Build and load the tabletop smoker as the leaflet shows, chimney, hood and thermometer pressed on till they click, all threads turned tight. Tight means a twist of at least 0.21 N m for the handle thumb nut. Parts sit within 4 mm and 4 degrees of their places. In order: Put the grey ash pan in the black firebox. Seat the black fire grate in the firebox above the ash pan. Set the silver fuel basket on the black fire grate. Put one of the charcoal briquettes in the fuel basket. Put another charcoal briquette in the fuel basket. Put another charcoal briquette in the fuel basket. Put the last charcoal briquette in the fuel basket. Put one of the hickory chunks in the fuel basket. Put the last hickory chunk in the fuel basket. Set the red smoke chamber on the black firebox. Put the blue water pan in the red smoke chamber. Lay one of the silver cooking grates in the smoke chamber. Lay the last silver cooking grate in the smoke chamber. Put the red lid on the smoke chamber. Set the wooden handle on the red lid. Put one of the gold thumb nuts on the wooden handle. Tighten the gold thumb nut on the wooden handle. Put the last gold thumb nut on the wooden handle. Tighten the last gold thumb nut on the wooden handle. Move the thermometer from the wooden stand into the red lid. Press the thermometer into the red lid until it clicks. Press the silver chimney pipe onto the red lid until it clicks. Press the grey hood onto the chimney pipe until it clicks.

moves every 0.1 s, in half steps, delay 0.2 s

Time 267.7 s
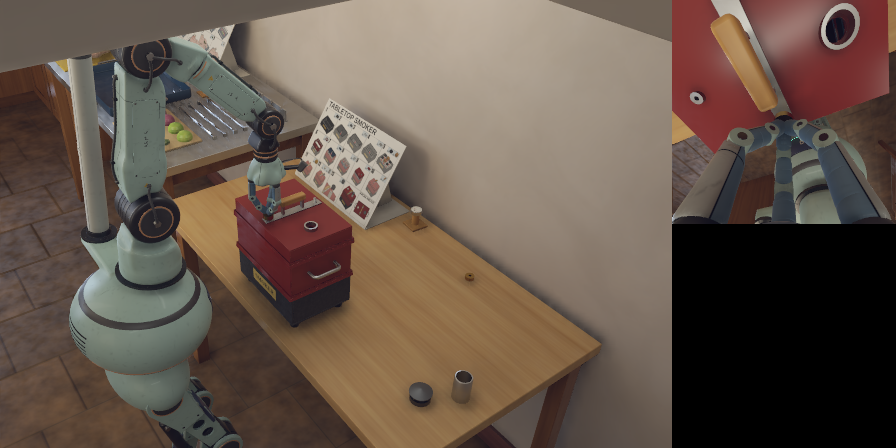C535 R461746613500600499489500401000t500494647i505504647m494503647e404628577

R501502498500386500500
R500500500500384500500
R500500500499384502500t500510495i487492492m512493493
R500500500499386502500t500504498i494496497m505497498
R500502500502386501500m505497497
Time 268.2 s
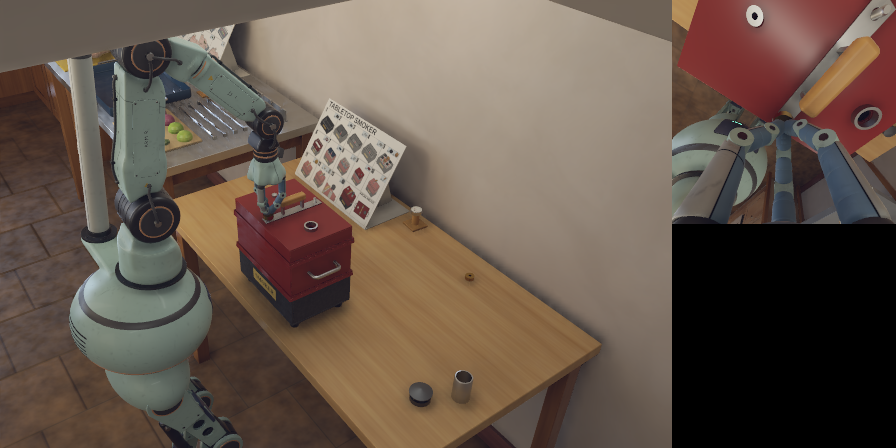C535 R461746612500600499588499453000t500494647i505504648m493503647e404628577

R500500500502384501500i494497497m505497497
R500500500500384500500t500504497i494497496
R500500500500382500500
R500502500500384500500
R500500500500384500500m505497497
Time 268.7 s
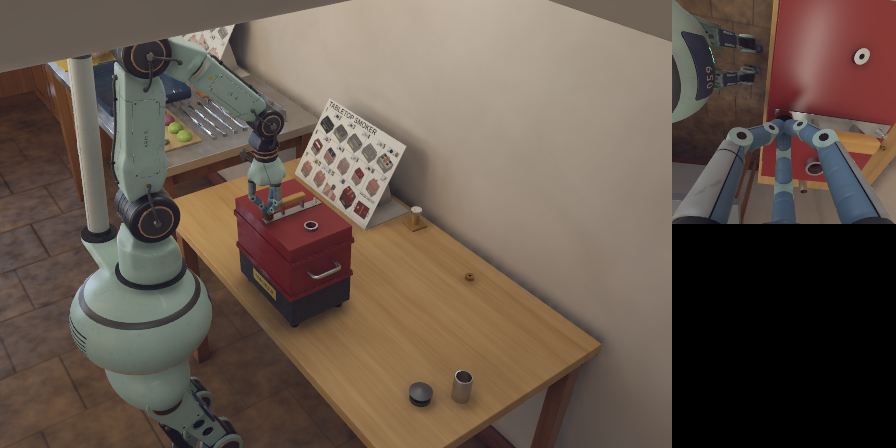C535 R461746613500600500589500546000t500493647i505504647m493504647e404628577

R500500500500384500500
R500500500500386500500
R500502500500384500500
R500500500500384500500i495497497
R500500500500384500500
